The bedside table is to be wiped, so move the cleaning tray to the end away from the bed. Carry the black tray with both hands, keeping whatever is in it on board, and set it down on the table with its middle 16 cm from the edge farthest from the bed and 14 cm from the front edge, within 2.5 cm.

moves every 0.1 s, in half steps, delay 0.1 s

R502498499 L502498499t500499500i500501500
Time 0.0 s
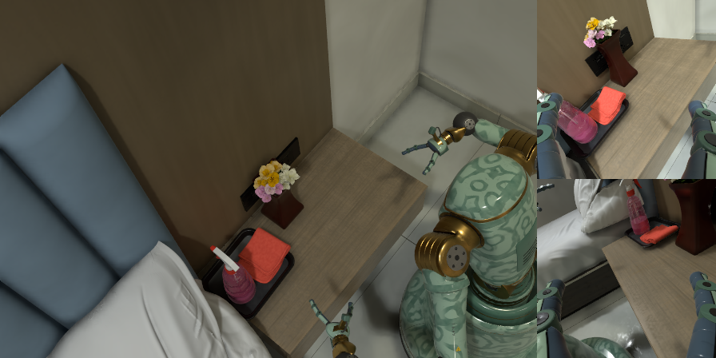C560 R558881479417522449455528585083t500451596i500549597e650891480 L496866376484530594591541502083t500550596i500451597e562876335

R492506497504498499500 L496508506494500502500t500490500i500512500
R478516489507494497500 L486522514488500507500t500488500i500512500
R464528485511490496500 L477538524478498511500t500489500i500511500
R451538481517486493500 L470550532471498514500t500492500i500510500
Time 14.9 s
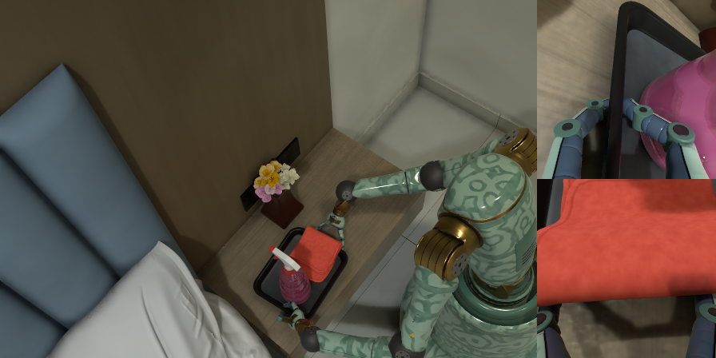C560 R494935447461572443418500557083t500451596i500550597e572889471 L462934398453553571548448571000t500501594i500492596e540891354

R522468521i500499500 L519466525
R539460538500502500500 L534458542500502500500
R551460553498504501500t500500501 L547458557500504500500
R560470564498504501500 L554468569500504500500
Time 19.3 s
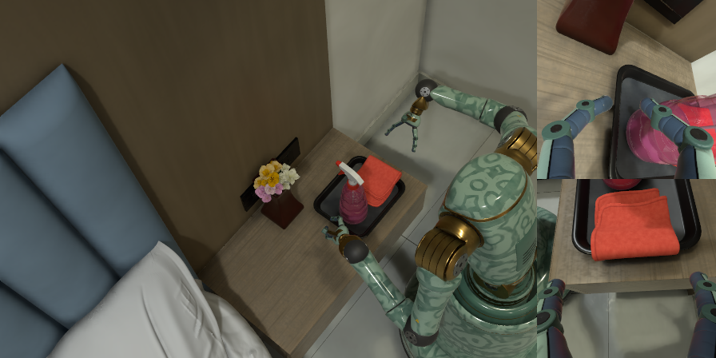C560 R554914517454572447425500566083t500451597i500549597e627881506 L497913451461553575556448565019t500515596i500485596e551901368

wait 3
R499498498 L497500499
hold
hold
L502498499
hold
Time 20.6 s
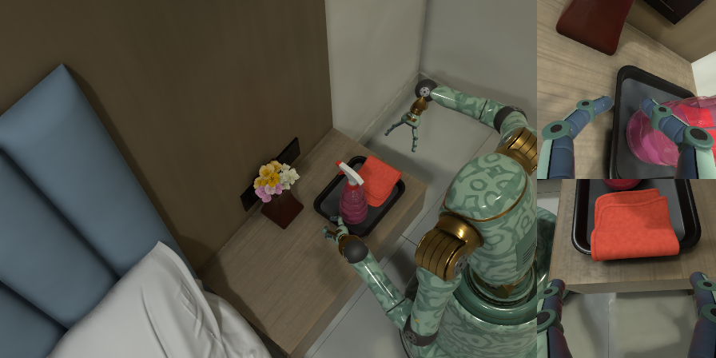C560 R554914517454572447425500566083t500451597i500549597e627881506 L497913451461553575556448565019t500515596i500485596e551901368

done
